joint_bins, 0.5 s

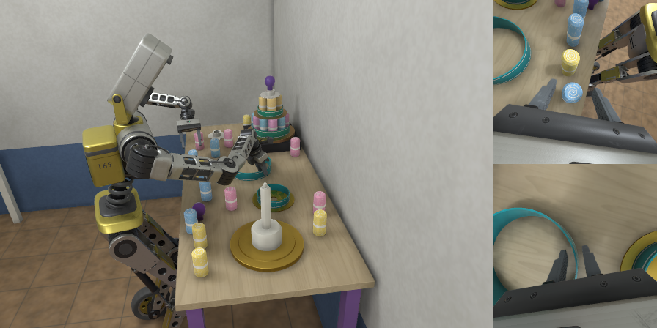R joints 66 0 -70 59 -133 78 41, 577 38 837, 33 9 -94, 25 -97 0, 28. L joints 86 89 -96 117 -55 70 -81, 313 268 929, -10 -63 -77, -99 16 0, 68. Torso joints 387. Base. Camera -13 -1344 1707, 30 82 -48, 93 -37 -5

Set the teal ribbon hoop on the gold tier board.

126 127 126 124 127 124 127 66 128 128 128 128 128 128 128 158 128 128 128 128
